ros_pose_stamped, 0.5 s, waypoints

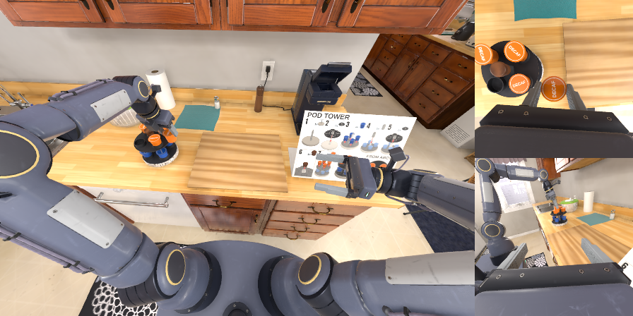R 332 -217 1163, 26 95 -18, 96 -28 -7, 110. L 516 322 1115, 29 -5 -95, -15 -99 0, 49. Base. Camera 48 6 1548, 63 5 -77, 8 -100 0
right_pose: {position: {x: 0.3324, y: -0.2171, z: 1.1629}, orientation: {x: -0.628, y: -0.442, z: -0.495, w: 0.406}}
right_gripper: {position: 0.1100}
left_pose: {position: {x: 0.5158, y: 0.3223, z: 1.1154}, orientation: {x: 0.986, y: -0.075, z: 0.150, w: 0.012}}
left_gripper: {position: 0.0495}
base: {forward: 0.0000, left: 0.0000, turn_left: 0.000}

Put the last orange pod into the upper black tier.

right_pose: {position: {x: 0.3324, y: -0.2168, z: 1.1630}, orientation: {x: -0.628, y: -0.442, z: -0.495, w: 0.406}}
left_pose: {position: {x: 0.5223, y: 0.4690, z: 1.1405}, orientation: {x: 0.988, y: -0.010, z: 0.152, w: -0.001}}
left_gripper: {position: 0.0474}
